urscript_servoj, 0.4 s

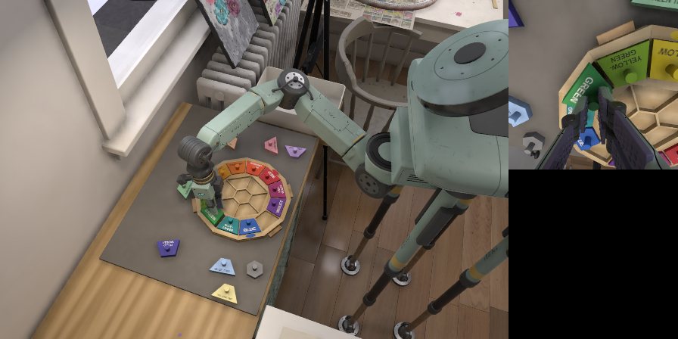R joints 39 106 -88 97 -63 92 61, 694 114 77, -17 7 -98, -5 -100 -7, 13. Torso joints 591. Base. Camera 492 725 1172, 8 -57 -82, -99 -16 2
servoj([0.6827, 1.8483, -1.5378, 1.6897, -1.1034, 1.5991, 1.0573])
rq_move(228)
set_torso([0.591])
set_base([0.000, 0.000, 0.0000])

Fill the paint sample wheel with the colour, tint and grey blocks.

servoj([0.6918, 1.8454, -1.5364, 1.7021, -1.1087, 1.5885, 1.0587])
rq_move(255)
